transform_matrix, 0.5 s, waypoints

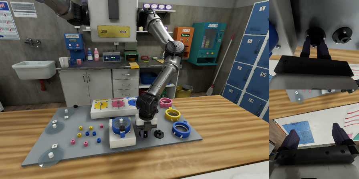R 604 -144 577, 0 0 -100, 0 100 0, 94. L 550 110 50, 0 0 -100, 7 100 0, 21. Base. Camera 1000 -37 504, -89 18 -42, 19 98 2
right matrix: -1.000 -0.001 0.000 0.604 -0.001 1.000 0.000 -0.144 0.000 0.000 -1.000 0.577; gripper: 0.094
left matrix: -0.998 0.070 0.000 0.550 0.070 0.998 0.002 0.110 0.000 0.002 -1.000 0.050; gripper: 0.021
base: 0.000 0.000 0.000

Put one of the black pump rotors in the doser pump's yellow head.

right matrix: -1.000 -0.001 0.001 0.604 -0.001 1.000 0.000 -0.144 -0.001 0.000 -1.000 0.577
left matrix: -0.999 -0.036 -0.002 0.503 -0.036 0.999 0.001 0.071 0.002 0.001 -1.000 0.142; gripper: 0.000
